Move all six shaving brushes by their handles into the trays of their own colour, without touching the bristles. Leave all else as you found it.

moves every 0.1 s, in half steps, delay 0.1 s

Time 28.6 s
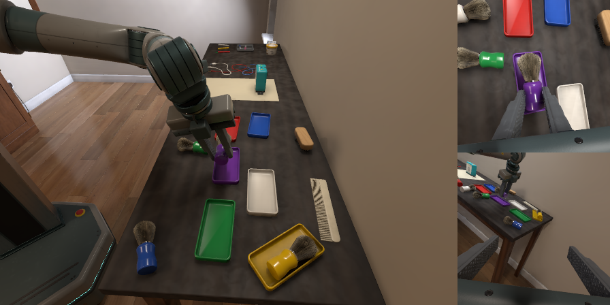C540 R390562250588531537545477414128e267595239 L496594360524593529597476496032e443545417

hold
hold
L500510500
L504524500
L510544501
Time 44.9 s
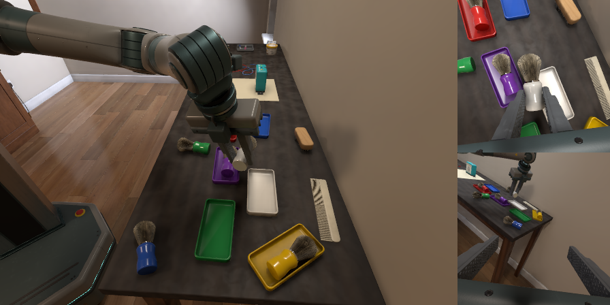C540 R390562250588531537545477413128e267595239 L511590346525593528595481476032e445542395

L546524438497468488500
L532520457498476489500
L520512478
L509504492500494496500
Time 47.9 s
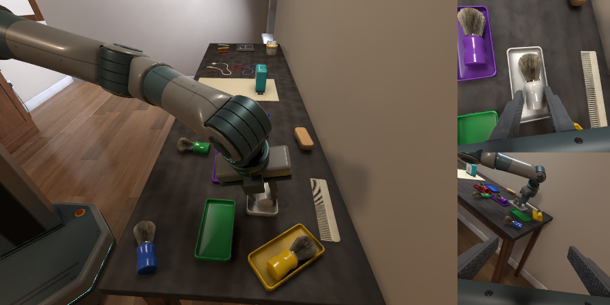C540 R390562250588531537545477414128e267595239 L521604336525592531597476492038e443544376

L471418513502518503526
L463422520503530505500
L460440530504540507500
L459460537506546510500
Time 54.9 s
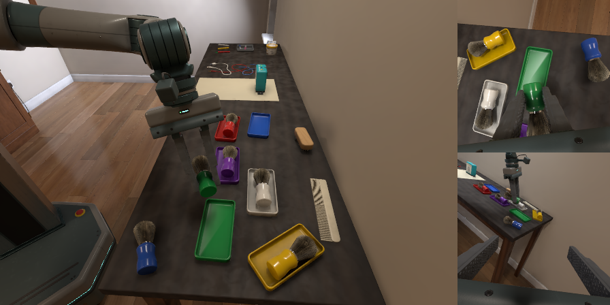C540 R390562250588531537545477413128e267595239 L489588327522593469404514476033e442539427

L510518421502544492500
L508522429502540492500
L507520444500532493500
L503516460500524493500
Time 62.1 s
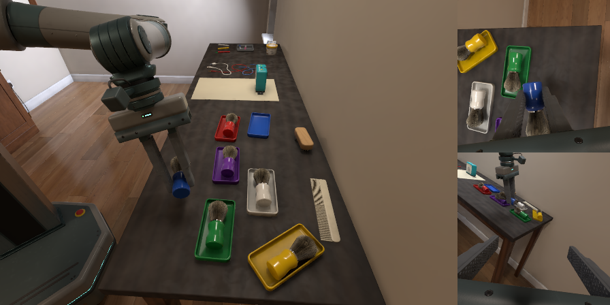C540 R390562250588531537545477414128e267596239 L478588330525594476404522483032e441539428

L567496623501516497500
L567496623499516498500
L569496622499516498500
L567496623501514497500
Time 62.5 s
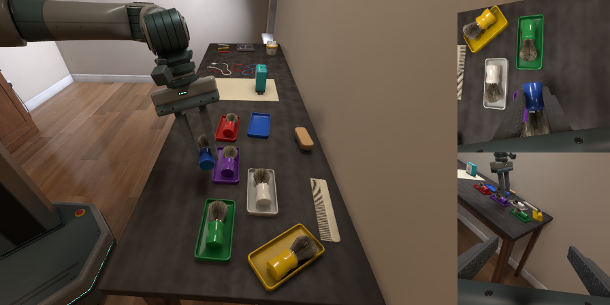C540 R390562250588531537545477414128e267596239 L490588353523594474403522493032e434532448

L567496623501514497500
L567496623501514497500
L569496622501516497500
L569496622501516497500
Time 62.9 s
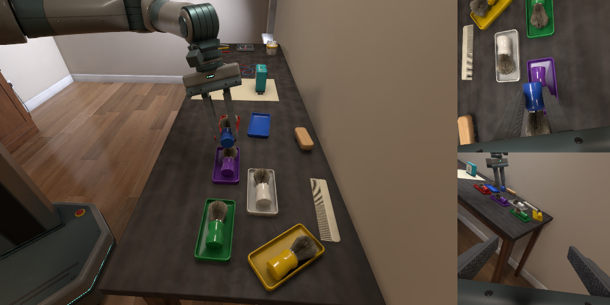C540 R390562250588531537545477414128e267596239 L502588373522593471403523501032e429528456

L566498621500516496500
L566502621500514496500
L564510618501514494500
L560522611502514496500
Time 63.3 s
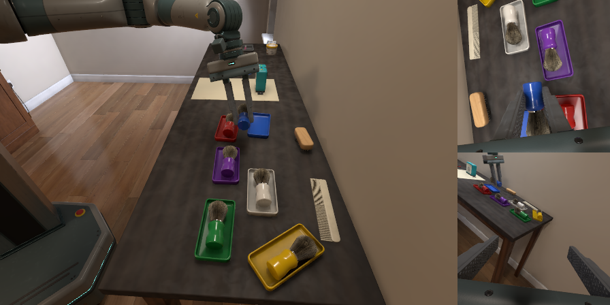C540 R390562250588531537545477414128e267596239 L513588393520593469404524510032e427526460

L549526594502512496500
L536526569502510499500
L520520544
L509510522
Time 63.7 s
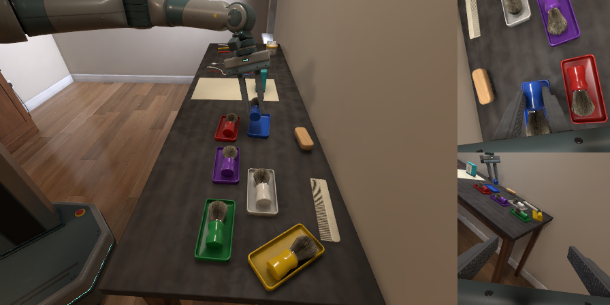C540 R391562250588531537545477414128e267596239 L522593408519593468405525517032e428528458

hold
hold
hold
hold
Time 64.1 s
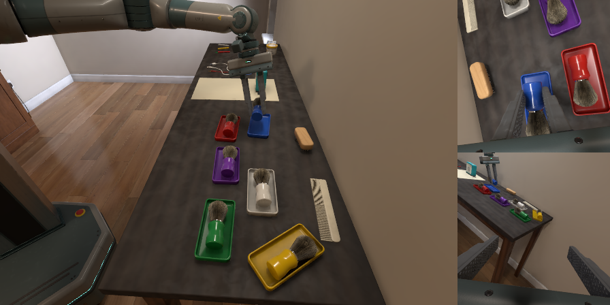C540 R390562250588531537545477414128e267596239 L523594410519593468405525517032e429528458

hold
hold
L496496498
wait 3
L500508500
L504524500
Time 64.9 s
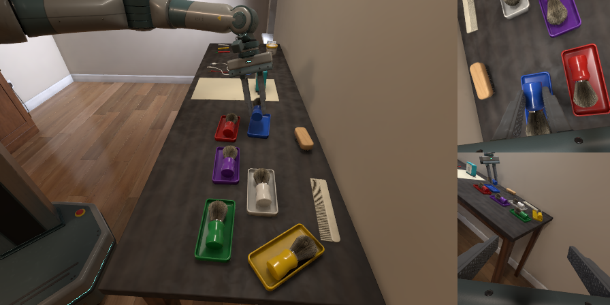C540 R390562250588531537545477414128e267596239 L523594410519593468405525517032e429528458

L508544497
L512556497
L511552498
L509536499
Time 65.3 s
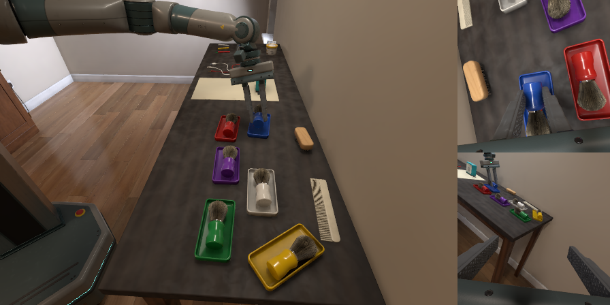C540 R391562250588531537545477413128e267596239 L525603409519593468405525517032e430532454

L502518499
L500506500
hold
hold
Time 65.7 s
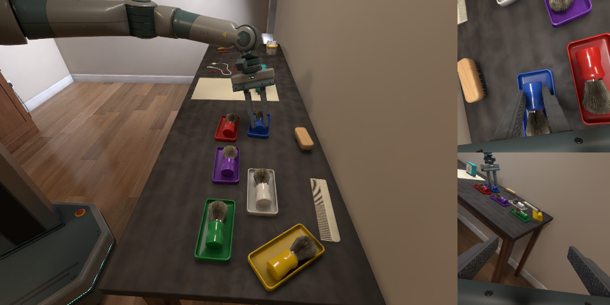C540 R390562250588531537545477414128e267596239 L526606409519593468405525517032e431533453

hold
L497496499499500498510
L497496499499500498507
L496494500
L494484501
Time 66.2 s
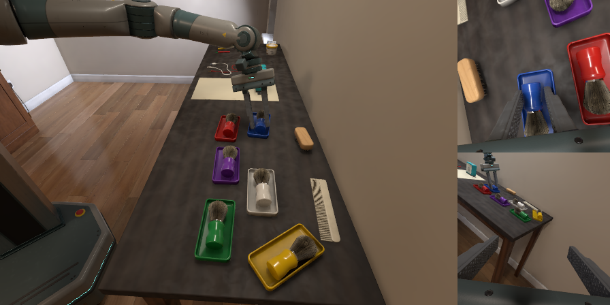C540 R390562250588531537545477414128e267596239 L526606409519593468405526517039e431533454

L489468502
L480440503503500498500
L471416502506500494540
L456398501513498487540
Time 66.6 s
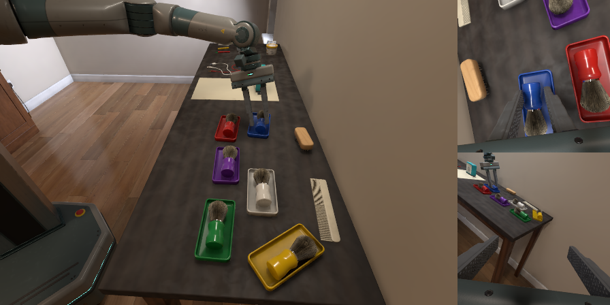C540 R391562250588531537545477414128e267596239 L524600409520593469405526517044e429529457

L441392499519496481540
L427392496527494479540
L419396494532492480528
L416406491533494484500
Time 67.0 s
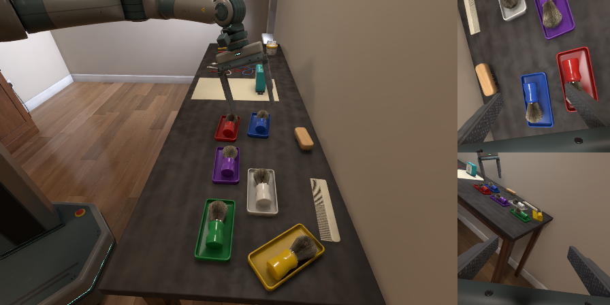C540 R390562250588531537545477414128e267596239 L515583409530593480408534519128e421519468

L421418490531494490500
L436436492525496494500
L453452496518496498500
L471472499512498500500
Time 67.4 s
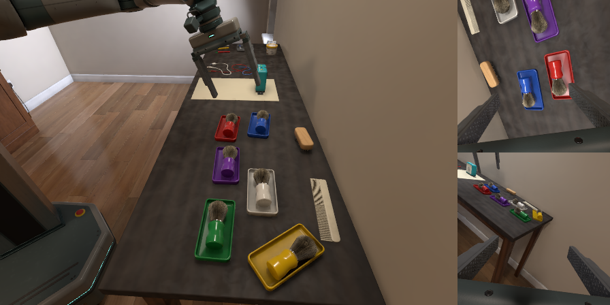C540 R390562250588531537545477414128e267596239 L503570408537593497410537521128e418517470

hold
hold
hold
hold
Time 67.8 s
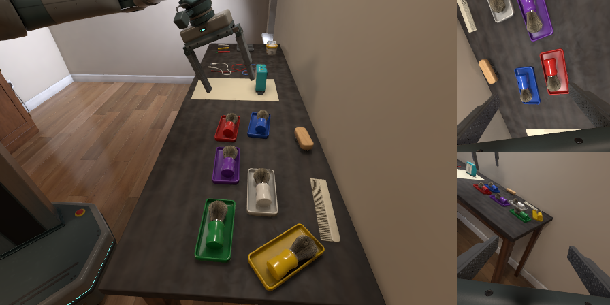C540 R391562250588531537545477414128e267595239 L501568408537593501409536522128e419517470

hold
hold
hold
hold
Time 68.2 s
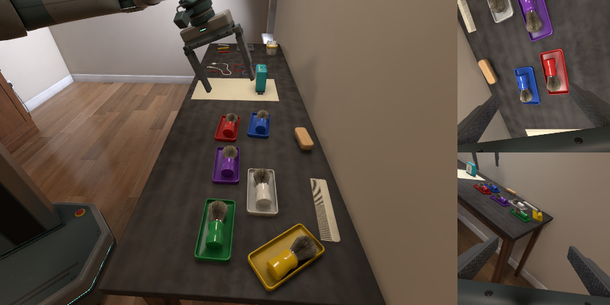C540 R390562250588531537545477414128e267596239 L501568408537593501409536522128e419517470

hold
hold
hold
hold
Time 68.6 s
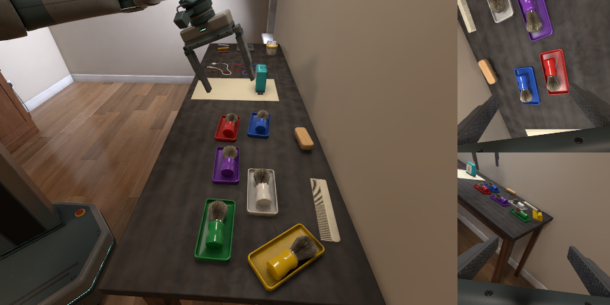C540 R390562250588531537545477414128e267596239 L501568408537593501409536522128e419517470

done
